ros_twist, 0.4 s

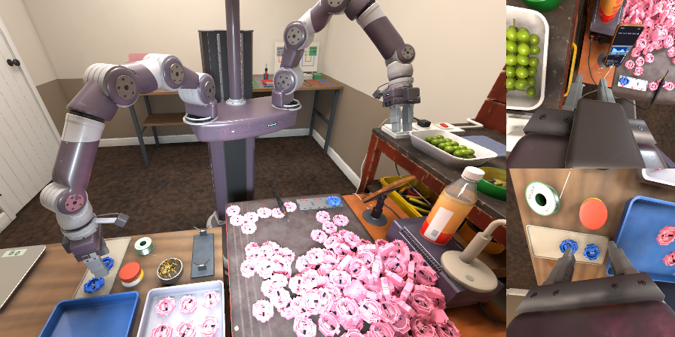R 377 -566 759, 0 0 -100, 100 5 0, 62. L 467 372 1018, 48 -14 -87, -27 -96 1, 30. Base. Camera 889 -354 1303, -76 35 -54, 42 91 0

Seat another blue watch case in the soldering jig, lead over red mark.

right_twist: {linear: {x: -0.007, y: -0.095, z: -0.077}, angular: {x: 0.00, y: -0.01, z: 0.04}}
right_gripper: {position: 0.062}
left_twist: {linear: {x: 0.000, y: -0.002, z: 0.001}, angular: {x: 0.00, y: 0.00, z: 0.00}}
left_gripper: {position: 0.030}
cmd_vel: {linear: {x: 0.000, y: 0.000}, angular: {z: 0.000}}
